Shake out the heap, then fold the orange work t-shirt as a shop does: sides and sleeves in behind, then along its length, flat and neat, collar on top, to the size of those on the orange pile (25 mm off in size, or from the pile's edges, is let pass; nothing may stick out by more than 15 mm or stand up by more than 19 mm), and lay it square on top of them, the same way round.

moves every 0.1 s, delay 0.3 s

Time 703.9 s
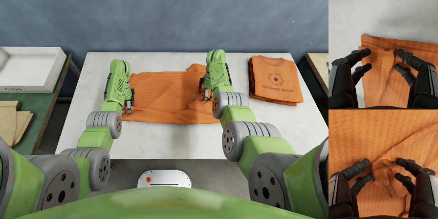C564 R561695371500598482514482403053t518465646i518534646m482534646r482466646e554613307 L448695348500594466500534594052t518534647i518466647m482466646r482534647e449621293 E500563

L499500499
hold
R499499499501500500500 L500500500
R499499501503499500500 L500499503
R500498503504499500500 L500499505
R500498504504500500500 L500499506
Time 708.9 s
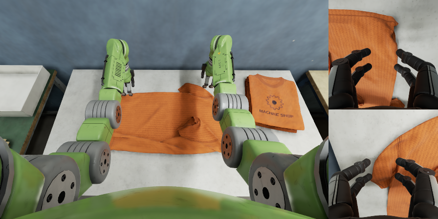C564 R561677383500600500500500400051t518467646i518534646m482533646r482467646e554613305 L449677368500599486501514599051t518533647i518467647m482467647r482533647e450614299 E500563

hold
L500499499
L500499500
R500499499e500503502 Le500503502
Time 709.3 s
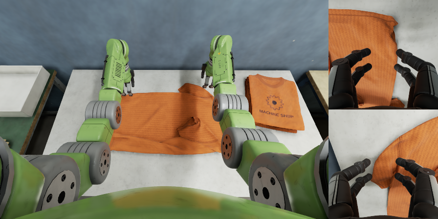C564 R561677383500600500500500400051t518467646i518534646m482533646r482467646e554613305 L449677368500599486501514599051t518533647i518467647m482467647r482533647e450614299 E500563

R500498499e500507502 Le500506502
Re500510502 Le500508502
Re501510503 L500497498e500508503
Re501510503 L500498498e500509503
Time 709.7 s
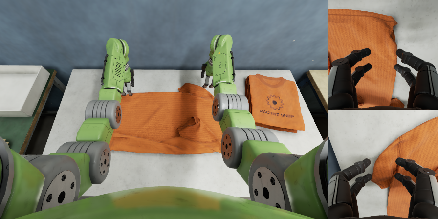C564 R560676382500600500500500400051t518467646i518534646m482533646r482467646e554612305 L449676368500599486501514599051t518533647i518467647m482467647r482533647e450613299 E500563

Re501508504 Le500507504
Re501506504 Le499505504
Re501505503 Le499504504
Re500504503 Le499503503
